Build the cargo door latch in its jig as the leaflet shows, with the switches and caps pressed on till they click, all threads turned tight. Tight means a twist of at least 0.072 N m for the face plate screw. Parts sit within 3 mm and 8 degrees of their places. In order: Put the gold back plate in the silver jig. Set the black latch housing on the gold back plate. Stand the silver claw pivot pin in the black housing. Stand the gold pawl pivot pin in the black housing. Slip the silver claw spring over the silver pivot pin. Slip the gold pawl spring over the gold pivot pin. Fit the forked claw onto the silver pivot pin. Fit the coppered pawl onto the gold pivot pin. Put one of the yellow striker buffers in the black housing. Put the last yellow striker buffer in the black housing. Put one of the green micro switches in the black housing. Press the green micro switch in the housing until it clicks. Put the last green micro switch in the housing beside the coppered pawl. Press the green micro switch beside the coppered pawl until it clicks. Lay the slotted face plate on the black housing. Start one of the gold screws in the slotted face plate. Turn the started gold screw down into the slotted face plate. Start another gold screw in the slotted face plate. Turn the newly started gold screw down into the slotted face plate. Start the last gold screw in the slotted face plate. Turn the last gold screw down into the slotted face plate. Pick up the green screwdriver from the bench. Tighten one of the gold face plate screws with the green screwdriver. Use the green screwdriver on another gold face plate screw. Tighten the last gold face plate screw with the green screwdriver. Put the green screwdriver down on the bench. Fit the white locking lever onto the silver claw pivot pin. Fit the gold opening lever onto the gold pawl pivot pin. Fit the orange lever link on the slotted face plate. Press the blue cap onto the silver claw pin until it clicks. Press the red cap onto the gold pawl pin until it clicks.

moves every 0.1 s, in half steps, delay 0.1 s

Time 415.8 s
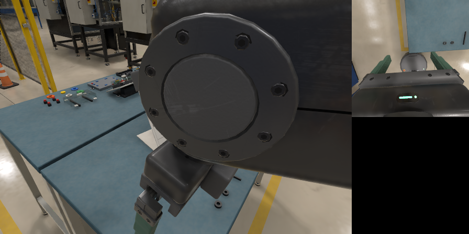C531 R500561292480597514558500582110e588483235

B495520500
B496515501
B498509500
hold
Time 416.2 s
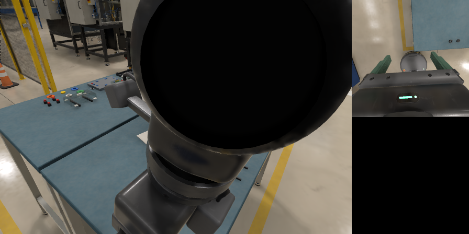C531 R497561283480597514558500582110e584483226

B501502498
B503505495
B505510492
B507514488
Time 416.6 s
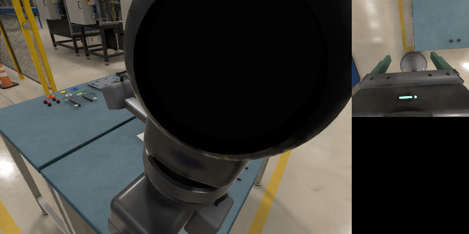C531 R496561283480597514559500581110e582483224

B509518484
B511521480
R498500500 B513525477
B515529474
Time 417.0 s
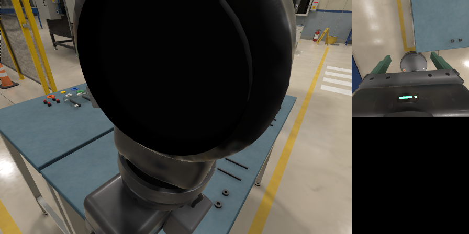C531 R491561283481597515563500578110e573483220

B517532471
B519535468
B521538464
B522541461
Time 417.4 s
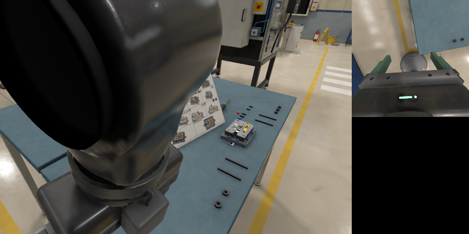C531 R482561284482597517570500572110e557483214

B524545459
B526548457
B527550454
B529552451
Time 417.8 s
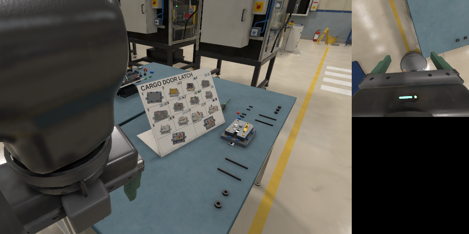C531 R472561287484597519577500563110e541483209

B530554449
B531556447
B533558446
B534560445
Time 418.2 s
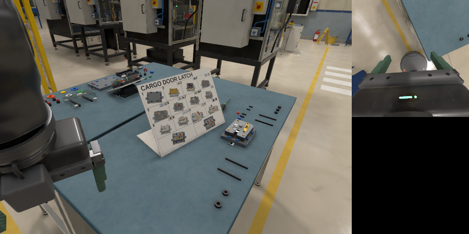C531 R457561294488597521587500549110e508483205

B534561443
B535562441
B536563441
B536564441
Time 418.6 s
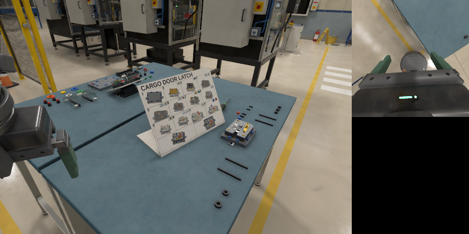C531 R445561302491597523594500535110e485483206

B536564440
B537564439
B537565439
B537565440
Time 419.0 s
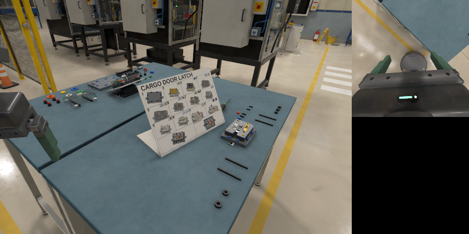C531 R433561314496597524599500517110e454483212

B536564440
B536563441
B535562442
B535561443
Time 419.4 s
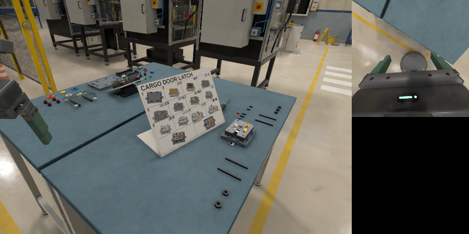C531 R421561330501597524600500496110e418483228

B534560443
B533559445
B531557447
B530555449
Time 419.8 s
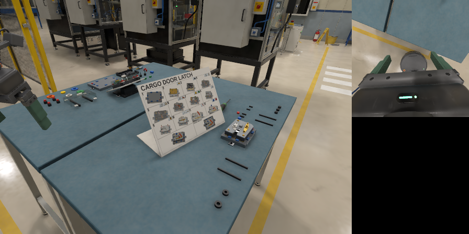C531 R415561345505597524598500479110e394483244

B529552451
B528550453
B526548455
B525545458
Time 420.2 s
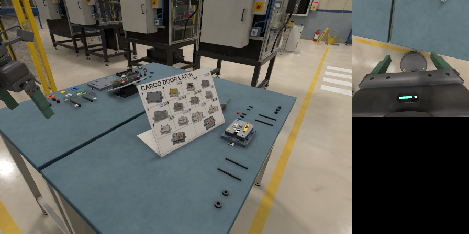C531 R411561356508597523594500466110e380483257

B523542461
B521540464
B519537467
B518533470
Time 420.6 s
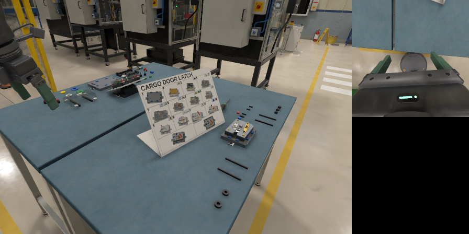C531 R410561369511597522589500454110e364483277

B516529473
B513525476
B511522479
B510518483
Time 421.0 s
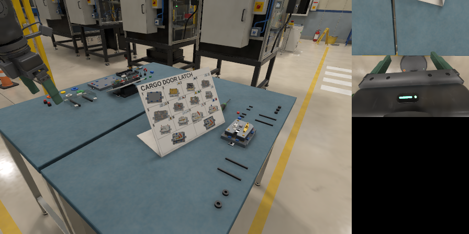C531 R410561377513597520585500447110e357483287

B508515487
B505511491
B503507494
hold
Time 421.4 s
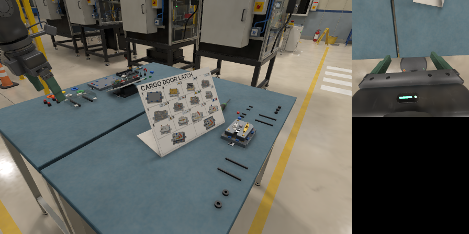C531 R410561380514597520583500444110e355483292

hold
hold
hold
hold
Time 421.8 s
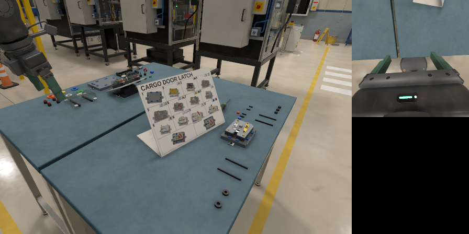C531 R410561380514597520583500444110e354483292

hold
hold
hold
R500500502
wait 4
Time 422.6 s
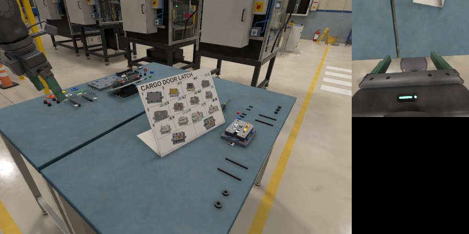C531 R410561381514597520583500444110e354483293

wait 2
B504501498
B515504494
B525507490
B527507489
B517504492
